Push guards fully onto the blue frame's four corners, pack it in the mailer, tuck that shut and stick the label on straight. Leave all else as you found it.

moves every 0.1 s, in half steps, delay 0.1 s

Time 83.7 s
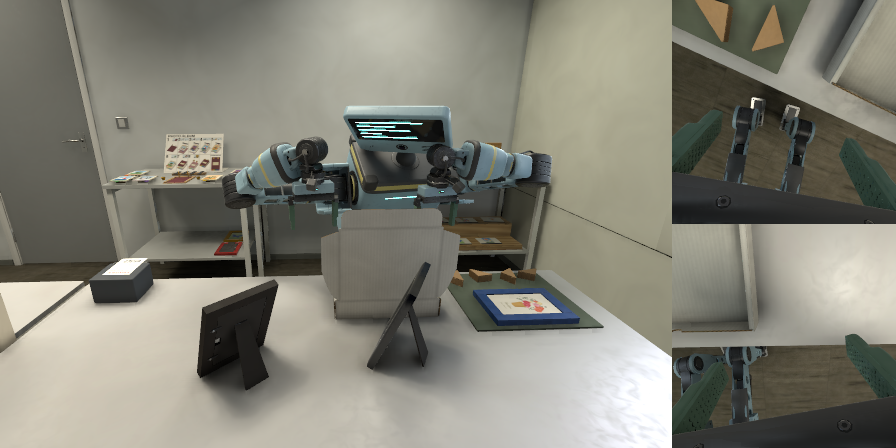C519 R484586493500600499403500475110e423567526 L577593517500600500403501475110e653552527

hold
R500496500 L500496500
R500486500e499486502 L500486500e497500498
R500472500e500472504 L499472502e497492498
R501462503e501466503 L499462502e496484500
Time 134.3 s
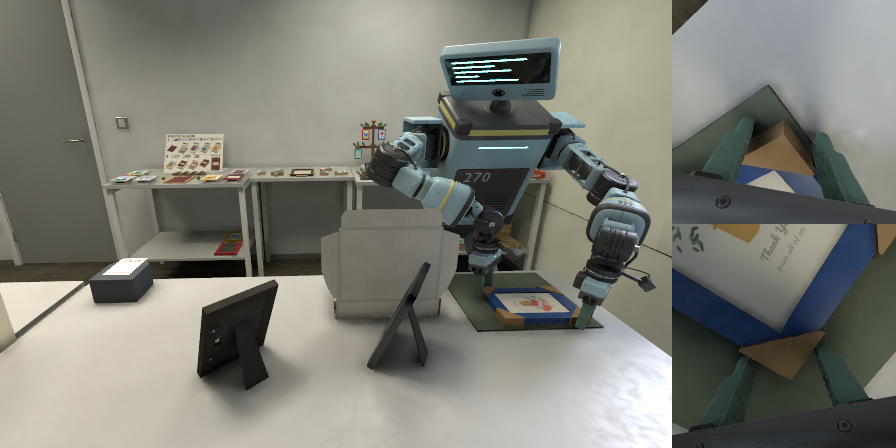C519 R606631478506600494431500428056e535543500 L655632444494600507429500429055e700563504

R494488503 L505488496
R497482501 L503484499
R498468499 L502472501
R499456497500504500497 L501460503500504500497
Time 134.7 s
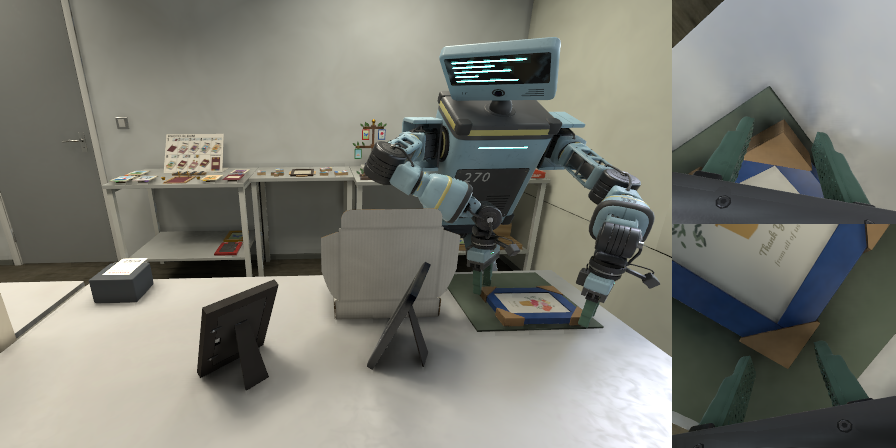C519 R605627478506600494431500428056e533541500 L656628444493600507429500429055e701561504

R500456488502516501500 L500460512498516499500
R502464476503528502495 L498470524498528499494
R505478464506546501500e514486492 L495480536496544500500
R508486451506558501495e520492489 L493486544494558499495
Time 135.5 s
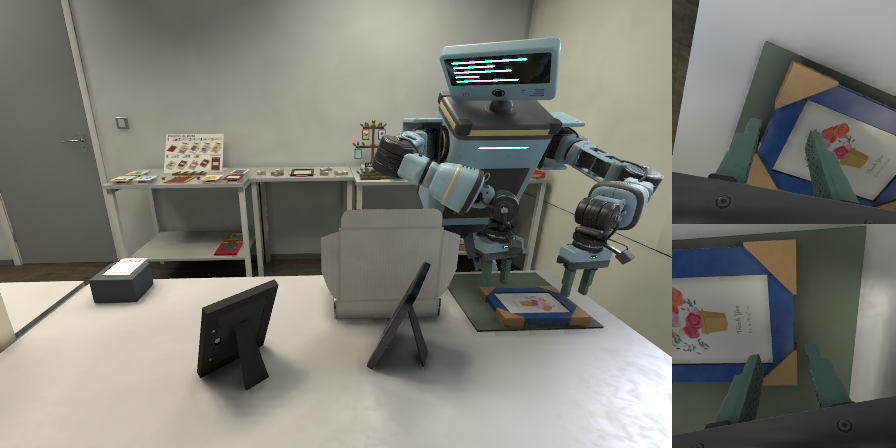C519 R607617462504600498401504487040e540537497 L653619458497600502401497489043e717558505

R503498483500520500500 L497498517499520502500
L499500506500506500497
hold
hold
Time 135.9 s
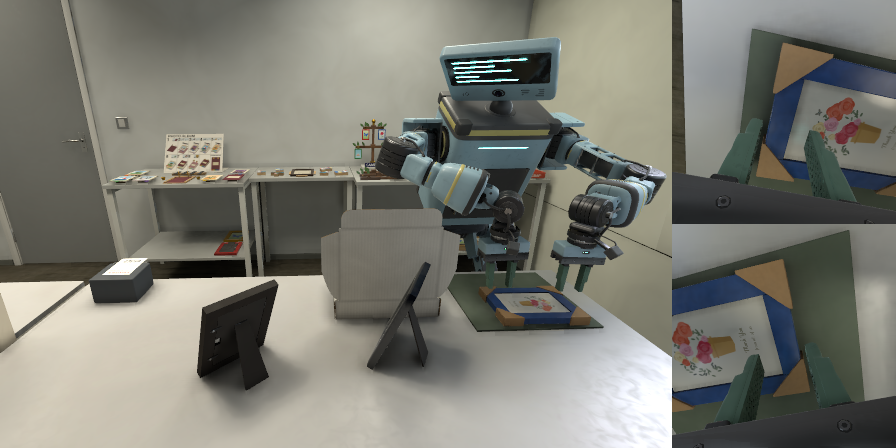C519 R607617460504600498400504496040e541537497 L653618461497600501400497498040e718558505

hold
hold
R501520498501500503500 L501520503499498497500
R502538497504502505497 L500538507499498495500
R501548498504502505500 L499544506498500496500
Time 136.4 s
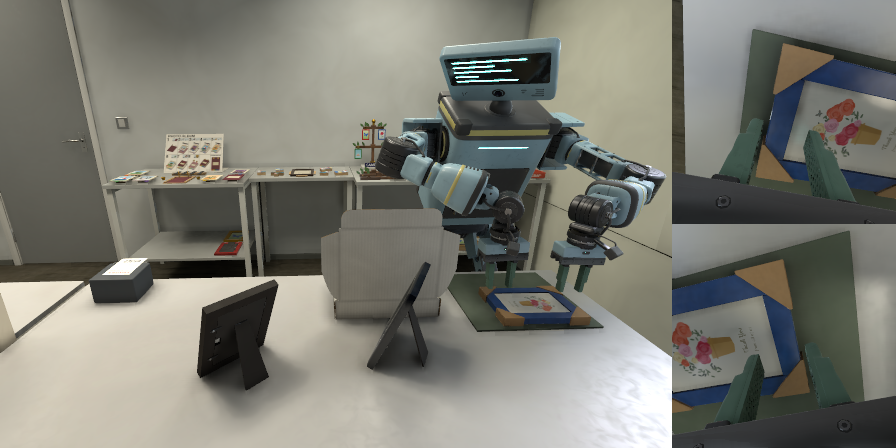C519 R607620460502600499400502496040e543540496 L653621461498600501400498497040e717560505

R499546497502500504500 L499538502
R500540500 L501532503
R501528498 L500522500
R500514500
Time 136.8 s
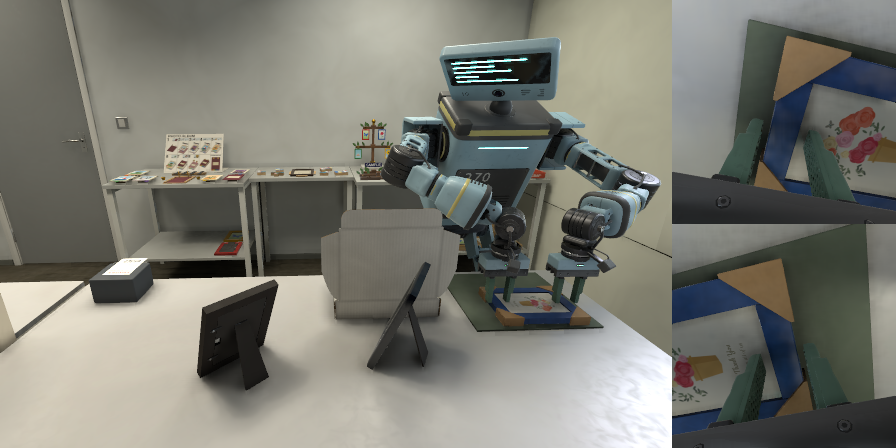C519 R607629460500600501400500497037e546544495 L653629462499600500400499497039e716563506

hold
hold
R500504500500500500493 L500508500501500498489
hold
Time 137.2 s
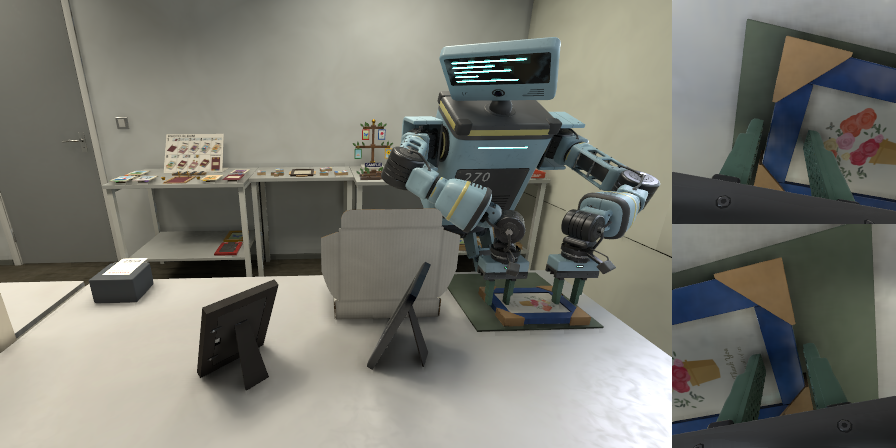C519 R607629460501600500400501497037e546545495 L653629462499600500400499498039e716563506

hold
hold
R497506498501502503485 L503510499499500497485
Re505494499
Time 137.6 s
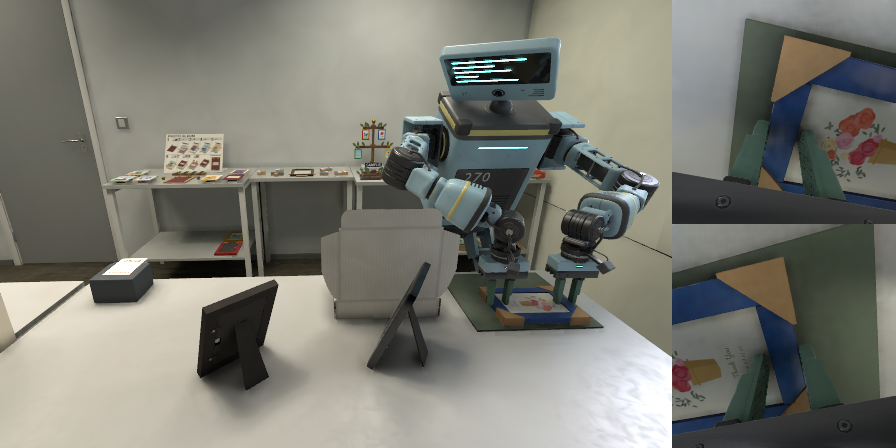C519 R607629460500600500400500497027e546545495 L653629462499600500400499497027e716563506

R500506500
L500510500500500500500
hold
hold
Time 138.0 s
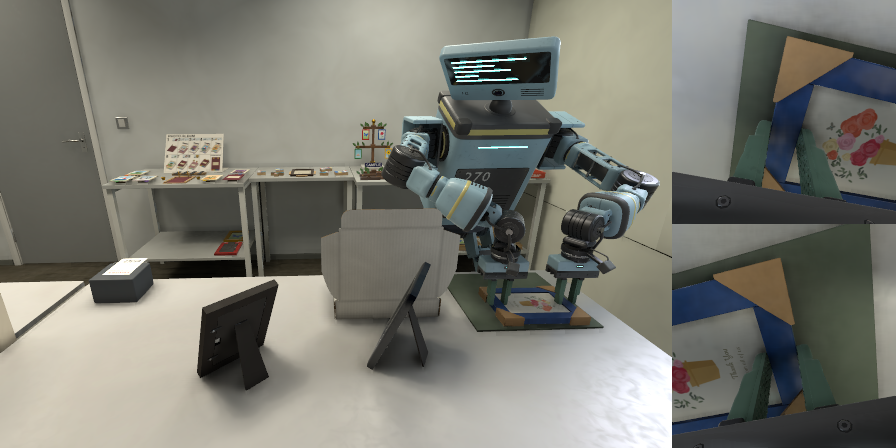C519 R607629460500600500400500497026e546544495 L653629462500600500400500497026e716563506

R500498500 L500500500
R500488500 L500490500
R502472501 L501472503
R503460506500498500500 L502458508
R508458523 L508456526e527474497
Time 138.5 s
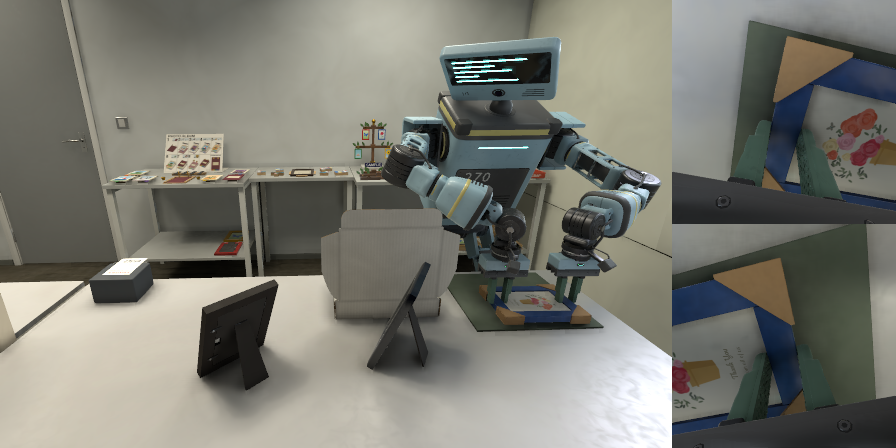C519 R607625460500600500400500497026e545541495 L653625462500600500400500497026e718561506

R516460540500498500500 L517458547500498500500
R527462564502496501500e497472501 L529460574500496500500
R536462586502496501500e503470499 L535460594502496501500
R541464598502496501500e511474497 L540464606502496501500
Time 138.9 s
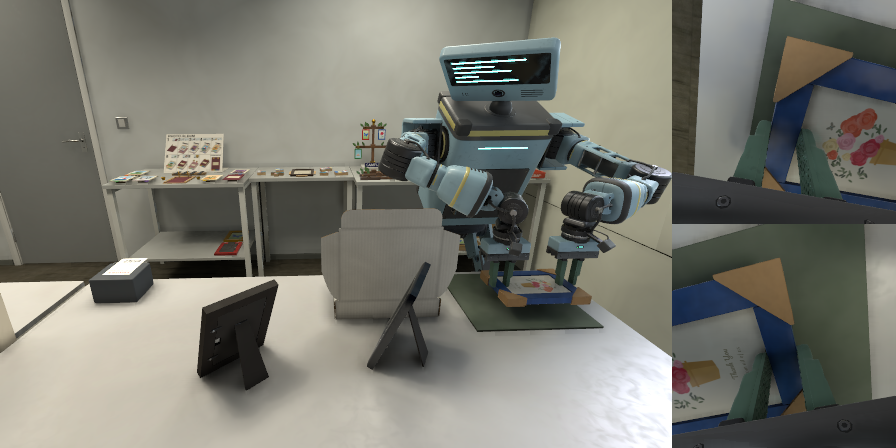C519 R612617470500600500400500495026e544535496 L658616474500600499400500494026e730557509

R540468599500496500500 L540468606
R533472582500496500500 L535472587502498501500
R523482560502496501500 L526482563503498499500
R511490529 L513490533
